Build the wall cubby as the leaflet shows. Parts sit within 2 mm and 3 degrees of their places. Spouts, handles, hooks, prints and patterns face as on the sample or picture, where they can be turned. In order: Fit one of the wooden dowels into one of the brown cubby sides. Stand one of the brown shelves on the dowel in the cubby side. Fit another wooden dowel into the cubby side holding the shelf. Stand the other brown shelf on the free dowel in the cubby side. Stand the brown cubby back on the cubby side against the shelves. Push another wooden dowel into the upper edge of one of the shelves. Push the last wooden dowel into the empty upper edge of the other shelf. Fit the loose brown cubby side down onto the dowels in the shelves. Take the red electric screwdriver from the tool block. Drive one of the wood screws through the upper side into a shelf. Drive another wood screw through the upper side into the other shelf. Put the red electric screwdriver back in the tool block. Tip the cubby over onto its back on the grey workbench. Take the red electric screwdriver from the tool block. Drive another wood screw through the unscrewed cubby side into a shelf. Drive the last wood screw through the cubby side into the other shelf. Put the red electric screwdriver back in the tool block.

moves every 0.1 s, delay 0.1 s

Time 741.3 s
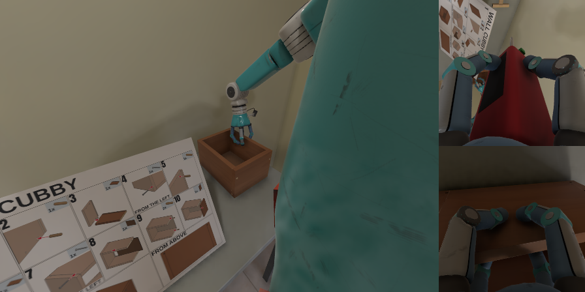C532 R525589401515597480483482403019t500485622i515500623m500518623r482500622e547496360 L400475240491582557401500484035t500525622i524500623m500476622r476500622e396467147 E440532

Ri465503471r535503472 Li461501473r537501475
Ri465503471r535503472 Li461501473r537501475
Rt500522486i466502473m500464473r534502474 Li461501473r537501475
R500499499t500511495i481502490m500480490r519502490 Li461501473r537501475
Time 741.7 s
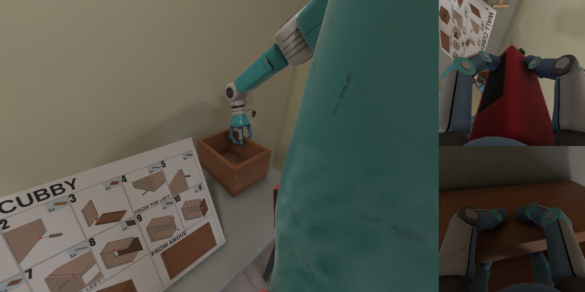C532 R525590401514597479483482403019t500485622i515500623m500518623r482500622e547496360 L400475240491582557401500484035t500525622i524500623m500476622r476500622e396467147 E440532

R500499500t500499500i500500501m500500501r500500501 Li461501473r537501475
R500498500500500500500t500499500i502500500m500502500r498500500 Li461501473r537501475
Rt500498500i503500500m500503500r497500500 Li461501473r537501475
Rt500497499i503500499m500503499r497500499 Li461501473r537501475
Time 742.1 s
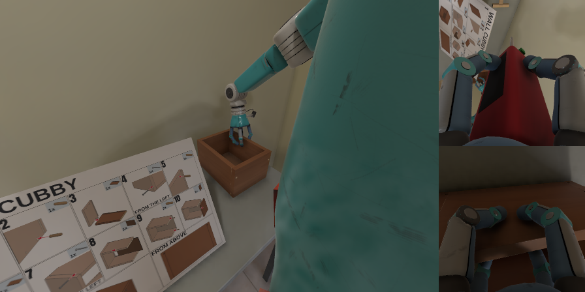C532 R525590401514597480483482403024t500482623i518500624m500520624r480500623e546497360 L400475240491582557401500484035t500525622i524500623m500476622r476500622e396467147 E440532

Rt500491499i510500499m500508499r491500499 Li461501473r537501475
Rt500487500i513500499m500511499r488500500 Li461501473r537501475
Rt500490501i511500500m500508500r492500501 Li461501473r537501475
Rt500495501i505500501m500504501r497500501 Li461501473r537501475
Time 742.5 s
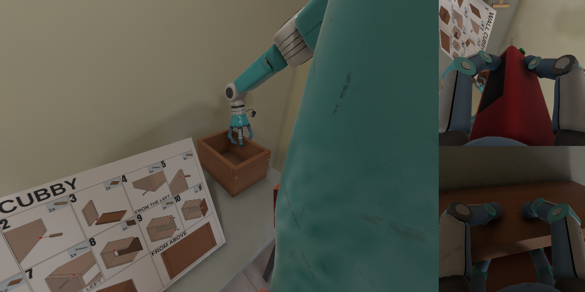C532 R525590401514597480483482403042t500472622i527500623m500528623r472500622e546497360 L400475240491582557401500484035t500525622i524500623m500476622r476500622e396467148 E440532

Li461501473r537501475
Li461501473r537501475
R502498499t500501500 Li461501473r537501475
Li461501473r537501475
Li461501473r537501475
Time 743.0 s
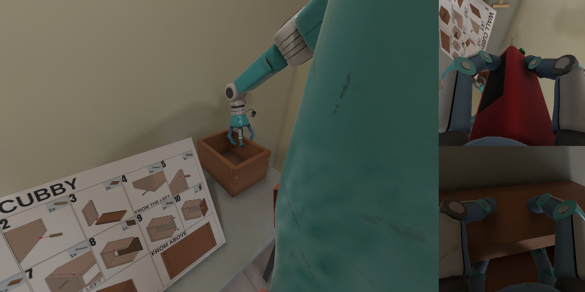C532 R525589401514597480483482403046t500470623i530500624m500530624r470500623e547497360 L400475240491582557401500484035t500525622i524500623m500476622r476500622e396467147 E440532

Li461501473r537501475 E502500
Li461501473r537501475 E516503
Li461501473r537501475 E540508
Li461501473r537501475 E572513
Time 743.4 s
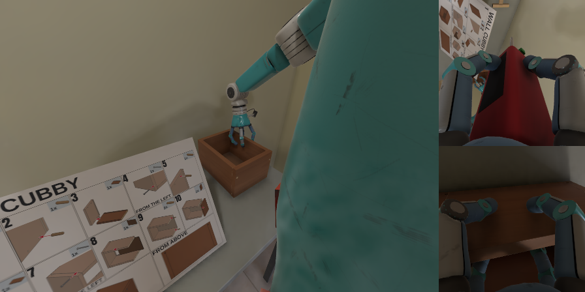C532 R531589400514597479480482404046t500471623i530500624m500530624r470500623e551496359 L400475243493582557401500487035t500525622i524500623m500476622r476500622e393467151 E442533

Li461501473r537502475 E602519
Li461501473r537502475 E628524
Li461501473r537502475 E646528
Li461501473r537502475 E656529
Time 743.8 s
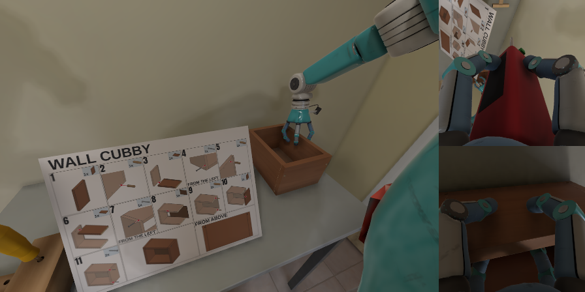C538 R612588362501597475434482427046t500471623i530500624m500530624r470500623e609495316 L420473292522582553408500539035t500525622i524500623m500476622r476500622e368465216 E473538

Li461501473r537502475 E657529
Li461501473r537502475 E649528
Li461501473r537502475 E631525
Li461501473r537502475 E606520
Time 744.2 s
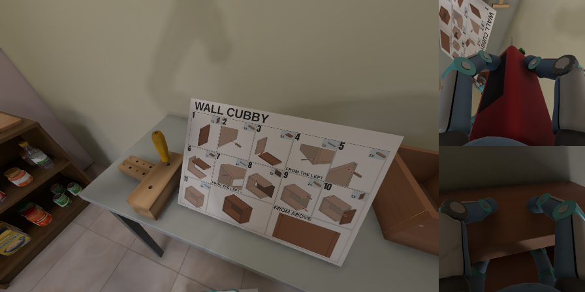C544 R666585279487597478405482476046t500471623i530500624m500530624r470500623e638493242 L467471327548582532445500583035t500525622i524500623m500476622r476500622e382463292 E506545

Li461502473r537502475 E575514
Li461502473r537502475
Li461502473r537502475
Li461502473r537502475
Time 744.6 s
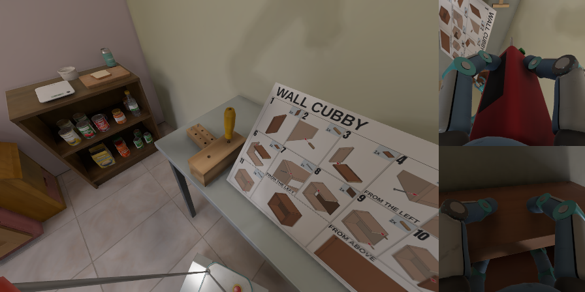C548 R672584225481597484402482507046t500471623i530500624m500530624r470500623e634491199 L498470333555582515473500596035t500525622i524500623m500476622r476500622e406462327 E524548

Li461502473r537502475
Li461502473r537502475
Li461502473r537502475
Li461502473r537502475
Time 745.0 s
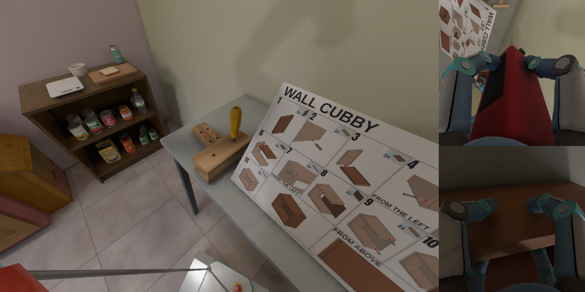C548 R672584223481597484402482508046t500471623i530500624m500530624r470500623e634491198 L500470333556582515475500597035t500525622i524500623m500476622r476500622e407462328 E525548

R500495500 L499502498500499501500i461502473r537502475
R500484500 L499514497499498503500i461502473r537502475
R500473499 L499528495497496506500i461502473r537502475
R500466498 L499540494496494509500i461502473r537502475
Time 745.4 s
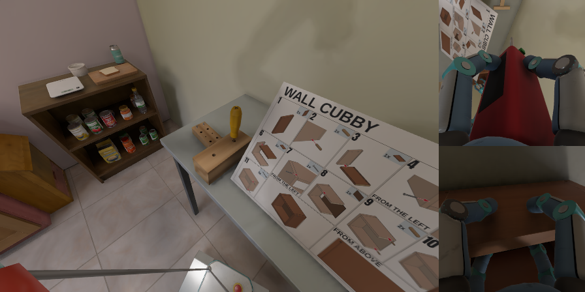C548 R672578223481597484402482508046t500471623i530500624m500530624r470500623e635486195 L499477332551585515471501596035t500525622i524500623m500476622r476500622e408464328 E525548

R499464500 L499547492495493510500i461502473r537502475
R497464503 L499550492495493511500i461502473r537502475
R493465507e503474493 L498550493496493511500i461502473r537502475
R490468510 L498550493496492511500i461502473r537502475
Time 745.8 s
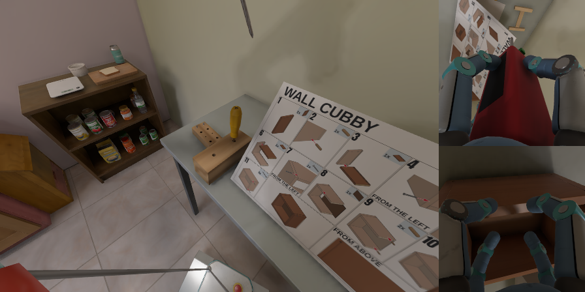C548 R671564225481597484402482508046t500471623i530500624m500530624r470500623e637475190 L499499329535593513461502592035t500525622i524500623m500476622r476500622e411471329 E525548

R487469513 L499550493495492510500i461502473r537502475
R486470514 L499551493495493510500i461502473r537502475
R487470515 L498550493495493511500i461502473r537502475
R486470515 L498550492495492511500i461502473r537502475
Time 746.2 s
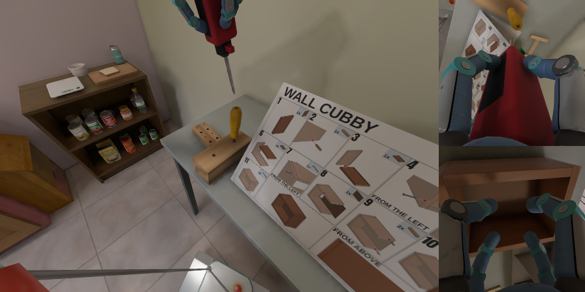C548 R665551231481597484402482508046t500471623i530500624m500530624r470500623e637467188 L498522326519598509451502587035t500525622i524500623m500476622r476500622e417481329 E525548

R486470515 L499550493496492511500i461502473r537502475
R486470515 L499549493496493511500i461502473r537502475
R486470514 L499545493496494509500i461502473r537502475
R485471515501500500500 L499535494497495507500i461502473r537502475
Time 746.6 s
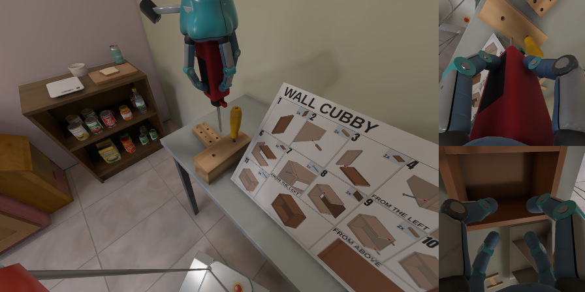C548 R659538238481597484402482507046t500471623i530500624m500530624r470500623e636462187 L497545323502600503442499581035t500525622i524500623m500476622r475500622e424492328 E525548

R484476516503502499500 L499524496498496505500i461502473r537502475
R484490517508505496500 L499510498499498503500i461502473r537502475
R483503518513507494500 Li461502473r537502475
R482510517515508493500 Li461502473r537502475
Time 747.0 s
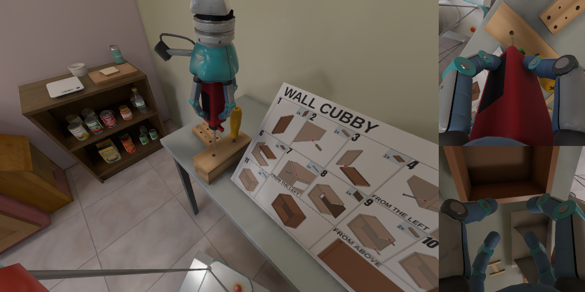C548 R653533245485599492402486511046t500471623i530500624m500530624r470500623e636459184 L497552323497600501439497579035t500525622i524500623m500476622r475500622e426495327 E525548

R482512516515508493500 Li461502473r537502475
R483512516515508493500 Li461502473r537502475
R483512517515508493500 Li461502473r537502475
R483512517515509492500 Li461502473r537502475
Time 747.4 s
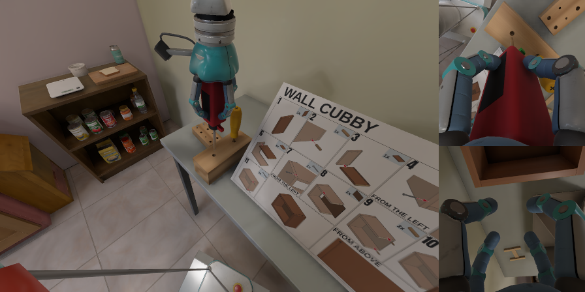C548 R645540254498598518403494522046t500471623i530500624m500530624r470500623e635458180 L497551323497600501439497579035t500525622i524500623m500476622r475500622e426495327 E525548

R483512517515509492500e500502499 Li461502473r537502475
R483512516515508493500e501505500 Li461502473r537502475
R482512517515508493500e501508504 Li461502473r537502475
R483513516515508493500e502514504 Li461502473r537502475
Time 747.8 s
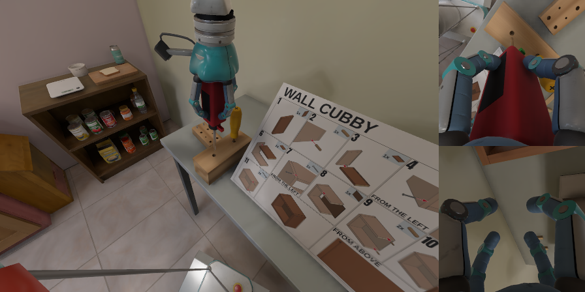C548 R639545261511593536405498532046t500471623i530500624m500530624r470500623e635461180 L497552323497600501439497579035t500525622i524500623m500476622r475500622e426496327 E525548

R484511516514508493500 Li461502473r537502475
R487508512511507495500 Li461502473r537502475
R491505508508505496500 Li461502473r537502475
R496501504 Li461502473r537502475
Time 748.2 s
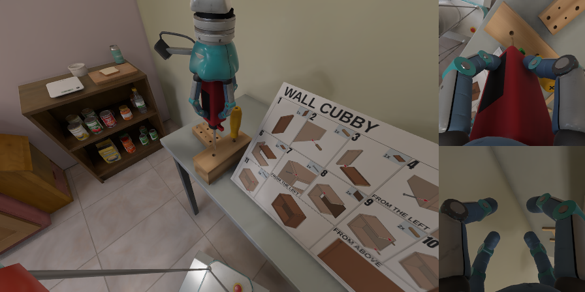C548 R633549268523584550409500542046t500471623i530500624m500530624r470500623e636468182 L497551323497600501439497579035t500525622i524500623m500476622r475500622e426495327 E525548

Li461502473r537502475
R501498499501500500500 Li461502473r537502475
Li461502473r537502475
Li461502473r537502475
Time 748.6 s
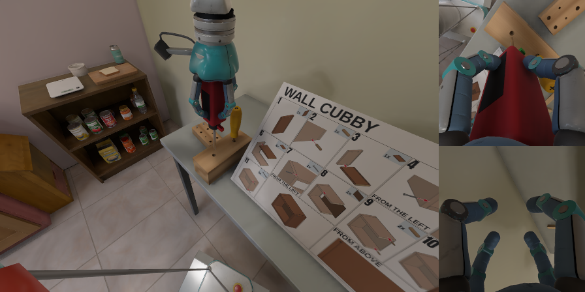C548 R633550269524582552410500543046t500471623i530500624m500530624r470500623e636468182 L497551323497600501439497579035t500525622i524500623m500476622r475500622e426495327 E525548

Li461502473r537502475
Li461502473r537502475
Li461502473r537502475
R500499500 Li461502473r537502475
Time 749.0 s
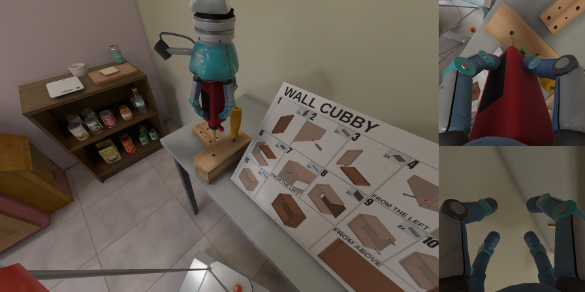C548 R633550269524582552410500543046t500471623i530500624m500530624r470500623e636468181 L497551323497600501439497579035t500525622i524500623m500476622r475500622e426495327 E525548

Li461502473r537502475
Li461502473r537502475
Li461502473r537502475
Li461502473r537502475
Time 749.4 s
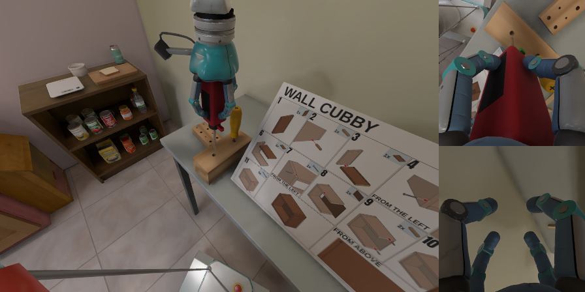C548 R633550269524582552410500543046t500471623i530500624m500530624r470500623e636469182 L497551323497600501439497579035t500525622i524500623m500476622r475500622e426495327 E525548

L499502499i461502473r537502475
L498508500i461502473r537502475
L498512500i461502473r537502475
L499511500i461502473r537502475
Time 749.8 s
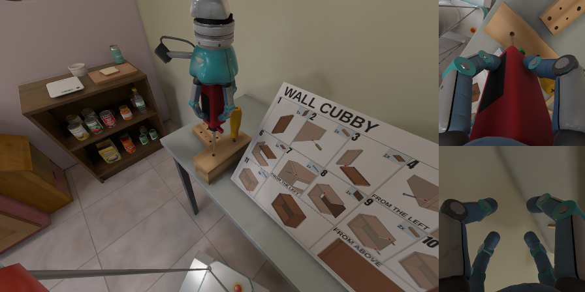C548 R633550269524582552410500543046t500471623i530500624m500530624r470500623e636469182 L496554323497600501439497579035t500525622i524500623m500476622r475500622e426497326 E525548

L499509499i461502473r537502475
L499508499i461502473r537502475
L500505499i461502473r537502475
L500501499i461502473r537502475
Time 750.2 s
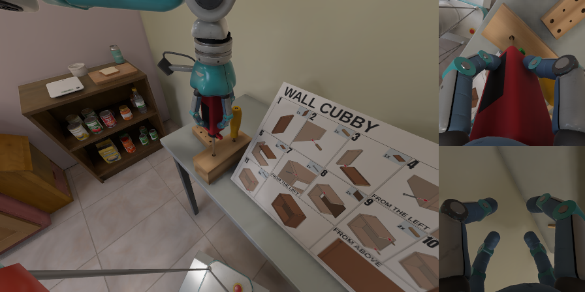C548 R633550269524582552410500543046t500471623i530500624m500530624r470500623e636469182 L496559323497600501439497579035t500525622i524500623m500476622r475500622e426499325 E525548

Li461502473r537502475
Li461502473r537502475
Li461502473r537502475
L499505499i461502473r537502475
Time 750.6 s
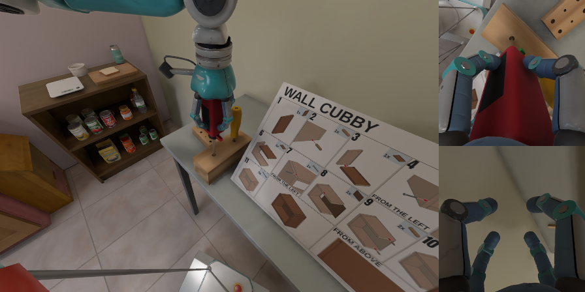C548 R633550269524582552410500543046t500471623i530500624m500530624r470500623e636469182 L496559323497600501439497579035t500525622i524500623m500476622r475500622e426499325 E525548

L499515499i461502473r537502475
L500522499i461502473r537502475
L499523499i461502473r537502475
L500519499i461502473r537502475
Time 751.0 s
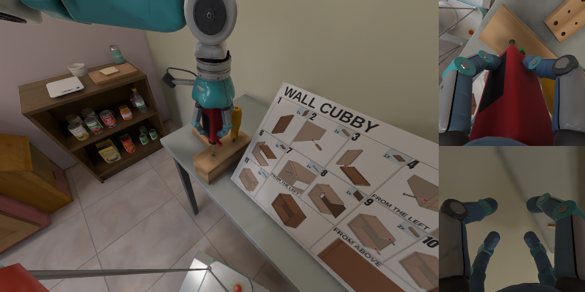C548 R633550269524582552410500543046t500471623i530500624m500530624r470500623e636469182 L496569323497600501439497579035t500525622i524500623m500476622r475500622e426503323 E525548

L500515499i461502473r537502475
L500508499i461502473r537502475
Li461502473r537502475
Li461502473r537502475
